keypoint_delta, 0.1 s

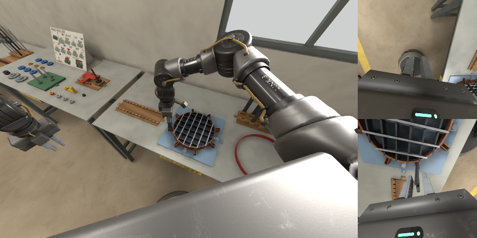R -55 557 424, 0 100 0, -2 0 -100, 24. L -493 471 220, 0 100 0, 63 0 78, 18. Base. Head -15 53. Camera 694, 0 80 60, 100 0 0

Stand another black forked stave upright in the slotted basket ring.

R500500500 L500500500
